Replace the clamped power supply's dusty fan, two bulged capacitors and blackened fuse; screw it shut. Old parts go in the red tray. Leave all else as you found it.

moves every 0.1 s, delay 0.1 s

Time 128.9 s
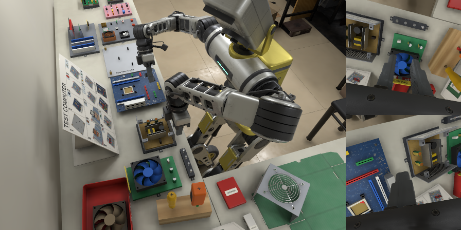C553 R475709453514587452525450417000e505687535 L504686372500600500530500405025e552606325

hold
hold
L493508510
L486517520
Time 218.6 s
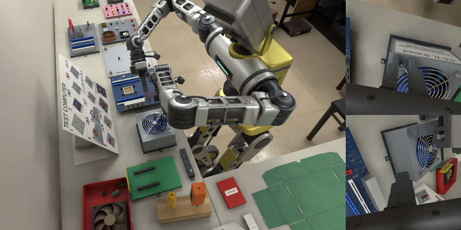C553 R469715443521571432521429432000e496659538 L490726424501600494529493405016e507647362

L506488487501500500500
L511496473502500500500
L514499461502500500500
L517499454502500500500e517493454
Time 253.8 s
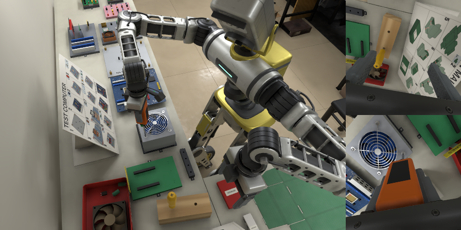C553 R470691391500600500483500401042e458641462 L538669313484599495528500404088e612644305

hold
hold
R499493500
R498481503
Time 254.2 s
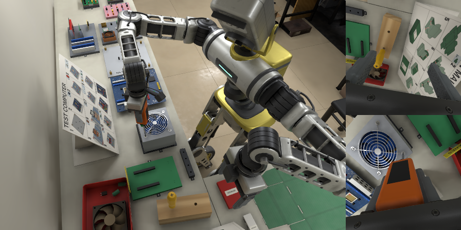C553 R470691391500600500483500401042e458641462 L538669313484599495528500404088e612644305

R495478515
R492477531e501489529
R488481547e502491541
R486498549e503503548
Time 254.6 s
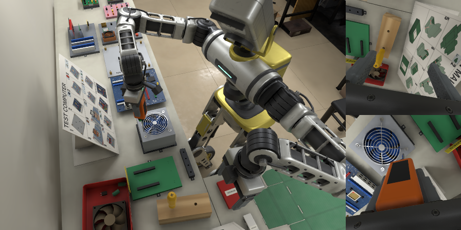C553 R468685397500600499481499402042e458639469 L537669312484599495528500404088e612644305

R487503541e504508543
R492504531e505506532
R496503517
hold
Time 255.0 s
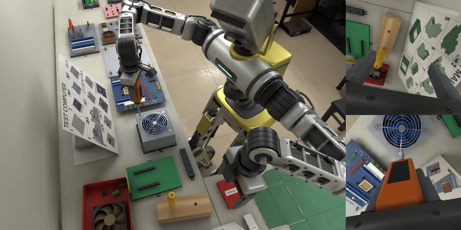C553 R463686415500600500481500402042e459641486 L537669313484599495528500404088e612644305

hold
hold
R500504500
R500509500
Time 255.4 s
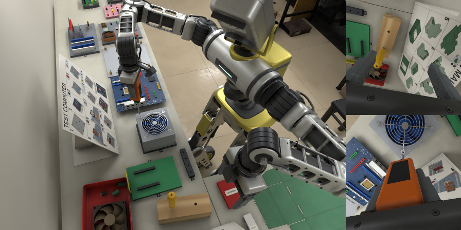C553 R462686416500600500481500402042e459641488 L538669312484599495528500404088e612644305

R501513500
R500513499
R500509500
hold
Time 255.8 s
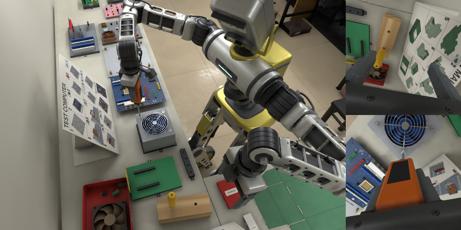C553 R463690416500600500481500402042e459643488 L538669312484599495528500404088e612644305

hold
hold
hold
hold
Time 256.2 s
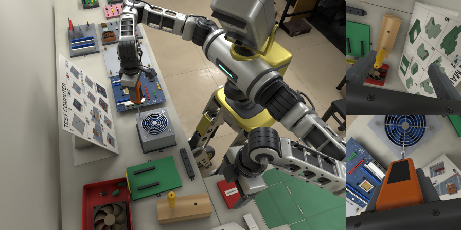C553 R463690416500600500481500402042e459643488 L538669313483599495528500404088e612644305

hold
hold
hold
hold
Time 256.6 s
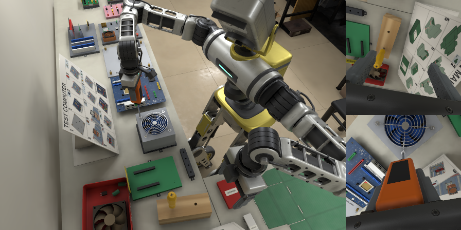C553 R463690416500600500481500402042e459643488 L538669312483599495528500404088e612644305

hold
R499509500
hold
hold
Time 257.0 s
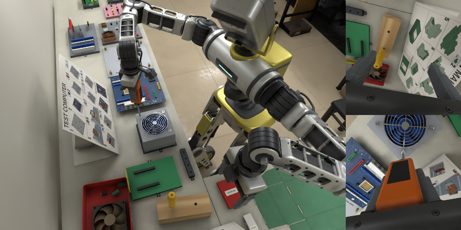C553 R463690416500600500481500402042e459643488 L538669312483599495528500404088e612644305

hold
hold
R500508500
hold
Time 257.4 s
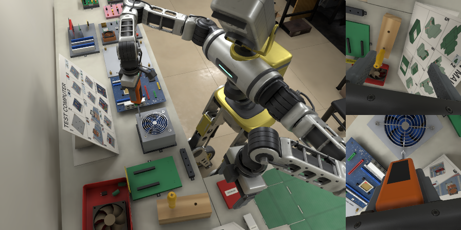C553 R463690416500600500481500402042e459643488 L538669312483599495528500404088e612644305

R500508500
hold
hold
R499508500
